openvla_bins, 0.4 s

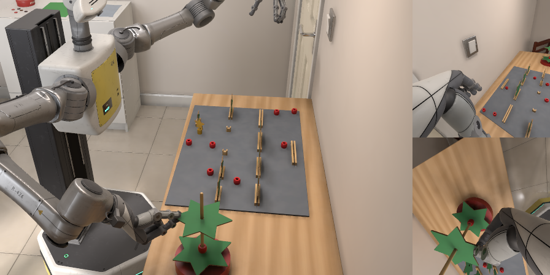R -74 188 1047, 87 -20 44, -6 85 52, 0, tips 17 44 134, 18 57 135, 7 49 68, -11 47 60. L 217 -460 1678, -28 93 24, -74 -36 56, 104, tips 9 10 133, 25 -112 135, 6 -113 135, -11 -113 131. Base. Camera 893, -1 -83 -55

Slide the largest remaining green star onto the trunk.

128 168 154 128 129 129 1 128 128 128 128 128 128 128 128 128 128 128 128 128 128 128 128 128 128 255 128 128 128 128 128 128 128 128 128 128 128 128 128 128 128
